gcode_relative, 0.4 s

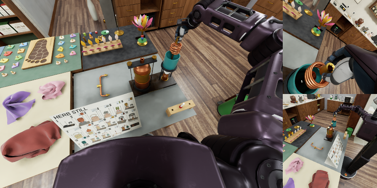R 639 -260 383, 0 0 -100, 100 0 0, 18, tips 13 23 105, 20 53 105, 5 54 105, -8 36 47, -18 35 43. Base. Camera 117 -9 715, 47 -3 -88, -7 -100 0

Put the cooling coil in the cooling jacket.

G91 G1 X0.1 Y-0.2 Z-3.0 A0.0 B0.0 C0.0 S2.9
